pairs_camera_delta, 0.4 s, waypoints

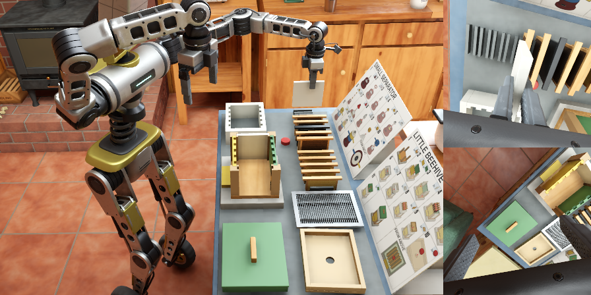R -54 -153 1128, 4 79 61, 51 -54 67, 110. L 343 -239 1642, 4 79 61, -1 61 -79, 11. Base. Camera 1877, -4 -79 -61

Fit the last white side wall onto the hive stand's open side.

R: position x=+0 y=+0 z=+0 | L: position x=-80 y=+55 z=-131 rotation rx=+0.0 ry=-0.1 rz=+0.1 grip=-11 | base forward=+0 left=+0 turn_left=+0.0
